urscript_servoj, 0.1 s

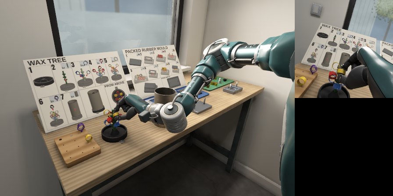R joints 80 42 -120 122 -23 -85 137, 557 -69 102, 72 23 -65, 69 -29 66, 0, tips 16 36 124, 18 54 125, 7 45 63, -10 42 56, -22 42 51. Torso joints 681. Camera 142 304 414, 55 -73 -41, -79 -61 2
servoj([1.3876, 0.7327, -2.0911, 2.1299, -0.3996, -1.4886, 2.3928])
rq_move(255)
set_thumb([0.016, 0.036, 0.124])
set_index([0.018, 0.054, 0.125])
set_middle([0.007, 0.045, 0.063])
set_ring([-0.010, 0.042, 0.056])
set_little([-0.022, 0.042, 0.051])
set_torso([0.681])

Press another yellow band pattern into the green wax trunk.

servoj([1.4107, 0.7296, -2.1028, 2.1690, -0.3845, -1.5215, 2.3859])
rq_move(238)
set_thumb([0.016, 0.032, 0.124])
set_index([0.016, 0.064, 0.125])
set_middle([0.007, 0.043, 0.070])
set_ring([-0.010, 0.040, 0.062])
set_little([-0.021, 0.040, 0.056])
